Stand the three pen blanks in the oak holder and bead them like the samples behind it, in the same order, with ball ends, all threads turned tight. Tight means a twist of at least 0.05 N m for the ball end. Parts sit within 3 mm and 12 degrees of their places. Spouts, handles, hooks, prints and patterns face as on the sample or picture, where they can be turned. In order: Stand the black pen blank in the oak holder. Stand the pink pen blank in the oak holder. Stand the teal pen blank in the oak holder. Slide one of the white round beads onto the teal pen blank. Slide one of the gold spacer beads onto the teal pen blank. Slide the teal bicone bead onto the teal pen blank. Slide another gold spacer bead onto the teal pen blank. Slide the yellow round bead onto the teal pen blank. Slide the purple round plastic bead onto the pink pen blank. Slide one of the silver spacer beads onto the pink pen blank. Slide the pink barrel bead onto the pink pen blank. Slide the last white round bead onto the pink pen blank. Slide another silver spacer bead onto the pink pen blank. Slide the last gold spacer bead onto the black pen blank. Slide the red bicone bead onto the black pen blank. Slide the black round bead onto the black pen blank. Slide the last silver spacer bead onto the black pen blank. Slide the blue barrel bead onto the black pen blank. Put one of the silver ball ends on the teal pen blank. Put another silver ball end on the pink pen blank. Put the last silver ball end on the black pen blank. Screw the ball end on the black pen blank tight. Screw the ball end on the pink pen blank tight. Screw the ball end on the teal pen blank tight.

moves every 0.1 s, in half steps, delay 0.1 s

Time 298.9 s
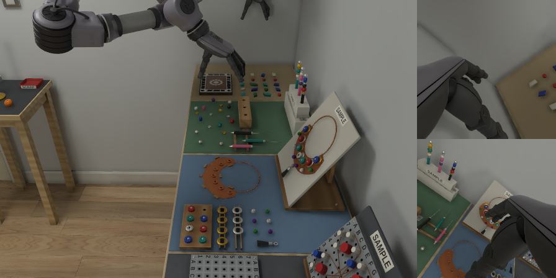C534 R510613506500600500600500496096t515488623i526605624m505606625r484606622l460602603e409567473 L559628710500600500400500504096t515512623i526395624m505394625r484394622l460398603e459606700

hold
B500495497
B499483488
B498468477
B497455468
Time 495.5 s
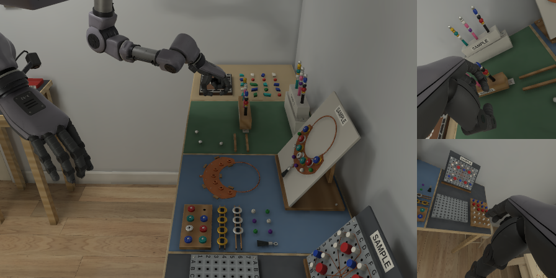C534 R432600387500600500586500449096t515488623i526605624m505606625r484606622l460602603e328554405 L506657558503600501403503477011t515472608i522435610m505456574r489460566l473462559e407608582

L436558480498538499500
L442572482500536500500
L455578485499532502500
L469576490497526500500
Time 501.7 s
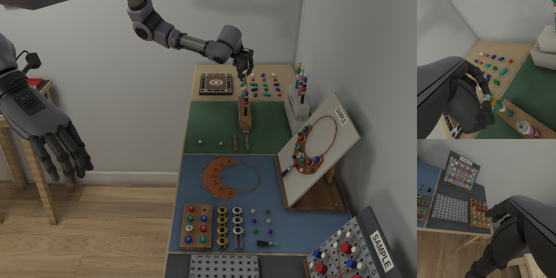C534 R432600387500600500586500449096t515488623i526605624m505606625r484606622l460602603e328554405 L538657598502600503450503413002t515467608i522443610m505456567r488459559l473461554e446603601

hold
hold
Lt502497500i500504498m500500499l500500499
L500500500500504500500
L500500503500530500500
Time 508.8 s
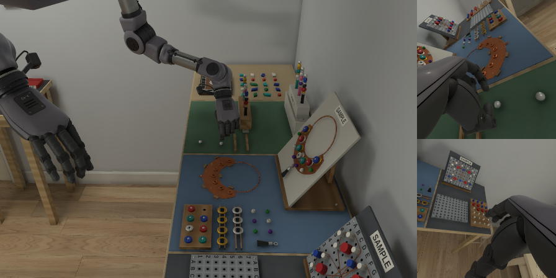C534 R432600387500600500586500449096t515488623i526605624m505606625r484606622l460602603e328554405 L513684531499600496482504598011t516472608i522435610m505457574r489460566l473462559e440609582

L500536500501500498500
L501538498
L498532499
L500522500
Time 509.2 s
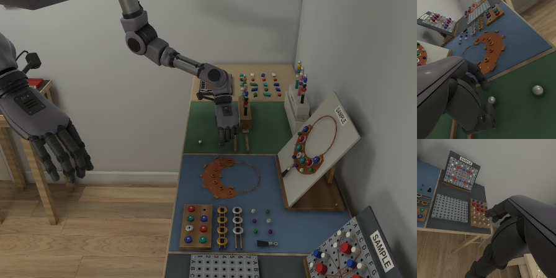C534 R432600387500600500586500449096t515488623i526605624m505606625r484606622l460602603e328554405 L513691531500600497482503598011t516472608i522435610m505457574r489460566l473462559e442609579

hold
hold
hold
hold
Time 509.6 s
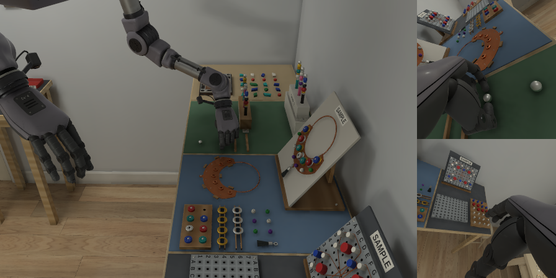C534 R432600387500600500586500449096t515488623i526605624m505606625r484606622l460602603e328554405 L513693531500600497482503598011t516472608i522435610m505457574r489460566l473462559e443609578

Lt500497500i500504500
Lt500495500i500505500
Li500505500
Li500505500
Lt500498500i500505500
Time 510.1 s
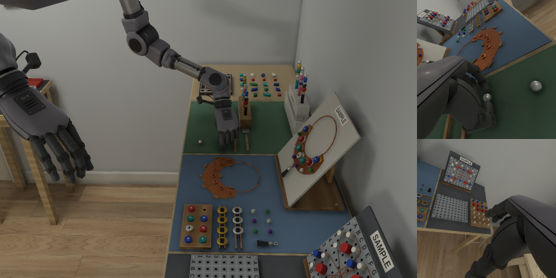C534 R432600387500600500586500449096t515488623i526605624m505606625r484606622l460602603e328554405 L513693531500600497482503598006t516468608i522439610m505457574r489460566l473462559e443609578

Lt500503500i500501500
Lt500500499i500502498m500500499r500500499
Lt500498498m500500497r500500497l500500497
L500492500t500496499i500504498
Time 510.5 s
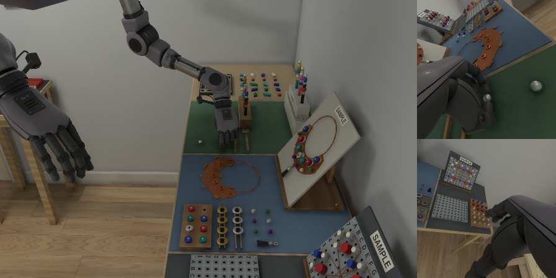C534 R432600387500600500586500449096t515488623i526605624m505606625r484606622l460602603e328554405 L513693531500600497482503598004t516469608i522442610m505456574r489460566l473462559e443609578

L500476500m500500497r500500497
L500454503500490500500m500500497r500500497l500500498
L505428507500474500500t501497499m500500497l500499498
L506418515499458502500t501496499m500500497r500499498
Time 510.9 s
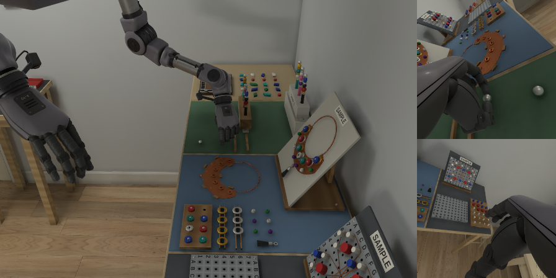C534 R432600387500600500586500449096t515488623i526605624m505606625r484606622l460602603e328554405 L513690531500600497481503598003t515468608i522444609m505456570r489460562l473462556e440610581

L511414525499446502500r500499498l500499498
L514424536500442500500
L520432541500440500500
L521444546500440500500
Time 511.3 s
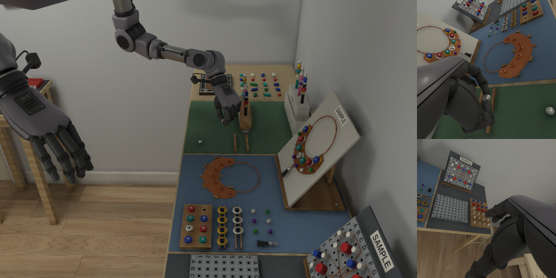C534 R432600387500600500586500449096t515488623i526605624m505606625r484606622l460602603e328554405 L515670536501600497445503584002t515467608i522444609m505456567r488459559l473461553e430609589

L523454551501438498500
L524464552501440498500
L526468556500438500500
L526474559500438500500
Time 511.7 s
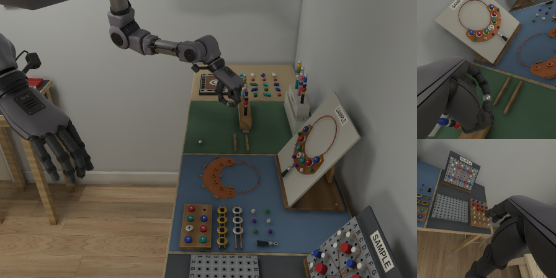C534 R432600387500600500586500449096t515488623i526605624m505606625r484606622l460602603e328554405 L519660545502600497417503556002t515467608i522444609m505456567r488459559l473461553e425608593

L528478560501440498500
L531482563503440500500
L533486567503438500500
L531490568502438501500
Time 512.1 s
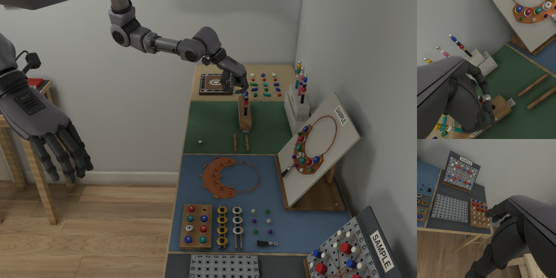C534 R432600387500600500586500449096t515488623i526605624m505606625r484606622l460602603e328554405 L526654560503600498400503508002t515467608i522444609m505456567r488459559l473461553e426607597

L535494574502440501500
L534496571503448500500
L531500565503456500500
L523502551502470501500
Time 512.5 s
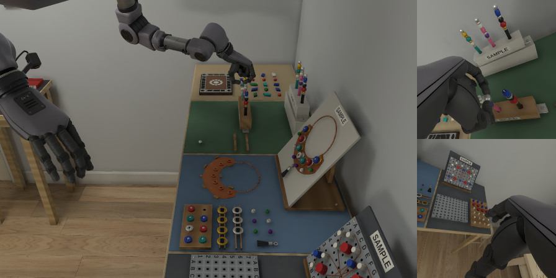C534 R432600387500600500586500449096t515488623i526605624m505606625r484606622l460602603e328554405 L534652575503600500406503465002t515467608i522444609m505456567r488459559l473461553e434606600

L517502533500482500500
L509502518501490498500
L502500507
hold
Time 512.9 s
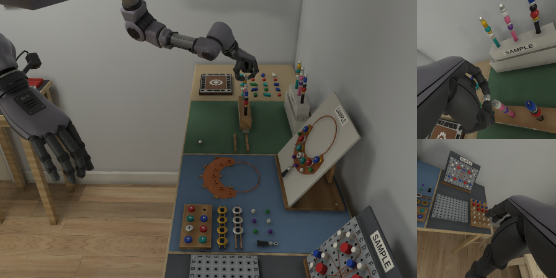C534 R432600387500600500586500449096t515488623i526605624m505606625r484606622l460602603e328554405 L537652583504600501413503450002t515467608i522444609m505456567r488459559l473461553e438604603

hold
hold
L500508500
L501514498
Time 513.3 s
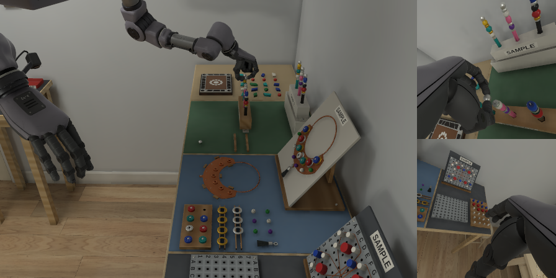C534 R432600387500600500586500449096t515488623i526605624m505606625r484606622l460602603e328554405 L537652583504600501413504450002t515467608i522444609m505456567r488459559l473461553e438604603

L500514497
L498512499
L500512500
L500512500
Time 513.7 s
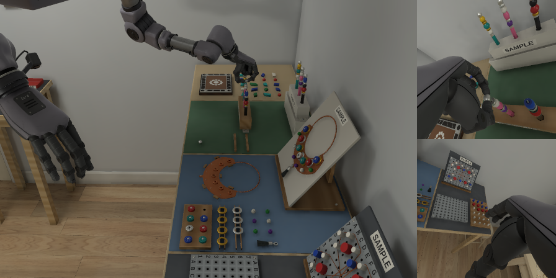C534 R432600387500600500586500449096t515488623i526605624m505606625r484606622l460602603e328554405 L537655583504600501413504450002t515467608i522444609m505456567r488459559l473461553e438605601

hold
hold
hold
L502500501499530502500
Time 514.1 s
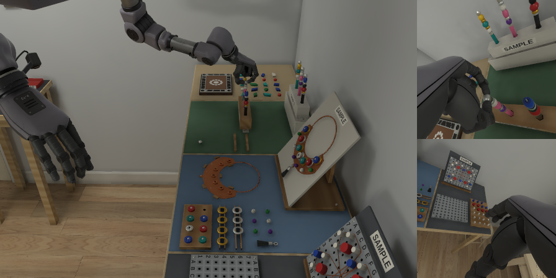C534 R432600387500600500586500449096t515488623i526605624m505606625r484606622l460602603e328554405 L537657583504600501413504450002t515467608i522443609m505456567r488459559l473461553e438605601

L504500501499562502500
L503500503500584500500
L501500498500598500500
L501500498500602500500
